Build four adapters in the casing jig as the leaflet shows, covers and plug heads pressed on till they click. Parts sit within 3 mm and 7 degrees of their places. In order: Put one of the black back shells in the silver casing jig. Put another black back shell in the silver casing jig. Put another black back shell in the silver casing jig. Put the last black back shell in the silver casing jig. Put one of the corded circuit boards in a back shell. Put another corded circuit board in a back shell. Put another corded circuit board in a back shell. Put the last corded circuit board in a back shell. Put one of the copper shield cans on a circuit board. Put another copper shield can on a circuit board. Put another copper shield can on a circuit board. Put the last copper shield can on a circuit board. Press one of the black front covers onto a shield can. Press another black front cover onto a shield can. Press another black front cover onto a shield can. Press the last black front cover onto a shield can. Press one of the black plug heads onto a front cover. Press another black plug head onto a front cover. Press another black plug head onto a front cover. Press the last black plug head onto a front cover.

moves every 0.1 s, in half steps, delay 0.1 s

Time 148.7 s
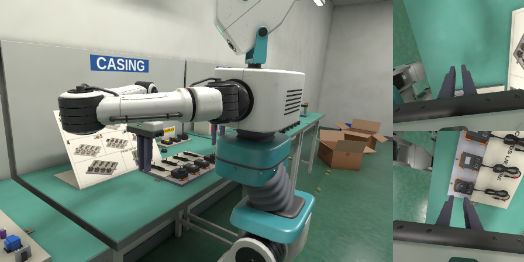C513 R531585537499600500412500548026e594508579 L460586452500600500419500559016e442524379

R583500596501448499500e634538461
R584502597501446499500
R583508598501446499500
R581516597501446499500
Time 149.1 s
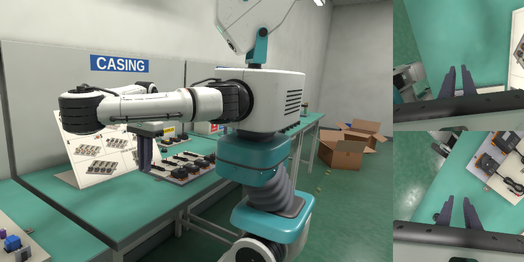C513 R549585557499600499401499511026e623517571 L460586452500600500419500559016e442524379

R576534591501448499500
R567548580501454499500
R549544559503466497500
R530530538504478499500
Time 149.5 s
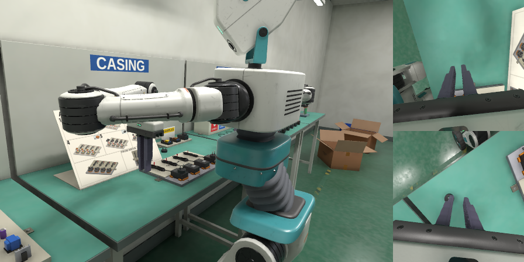C513 R565592576499600498403499474026e638523560 L460586452500600500419500559016e442524379

R513516518
hold
hold
R500500500
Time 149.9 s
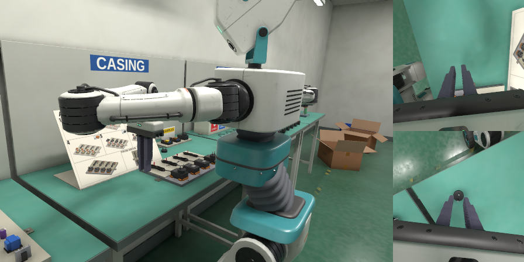C513 R569596581500600500407500465026e640523558 L460586452500600500419500559016e442524379

R500500500500498500500
R501506499500494500500
R501514499500492500500
R500526500500494500500e496506501
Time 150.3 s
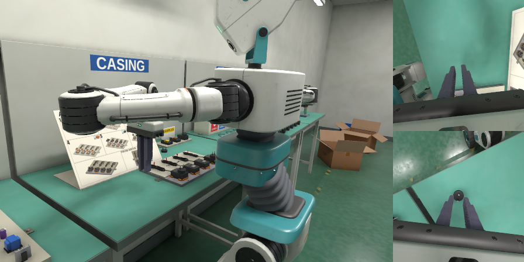C513 R569596581500600500407500463026e640523558 L460586452500600500419500559016e442524379

R500536500
R500532500
R500524500
R500512500
